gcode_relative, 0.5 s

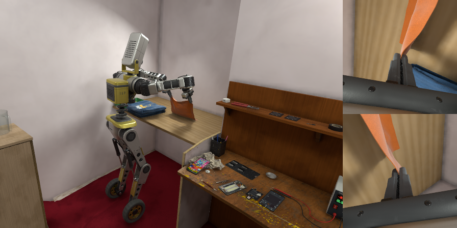R 554 -180 1024, 51 -2 -86, 86 10 50, 2. L 528 74 1021, 50 -5 -86, -86 -10 -50, 2. Base. Camera -729 -1417 1492, 62 72 -32, 77 -63 6

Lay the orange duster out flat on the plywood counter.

T1 G91 G1 X-69.7 Y-7.3 Z-47.2 A0.0 B0.0 C0.0 S0.0
T2 G91 G1 X-70.9 Y-7.9 Z-47.6 A0.0 B0.0 C0.0 S0.0
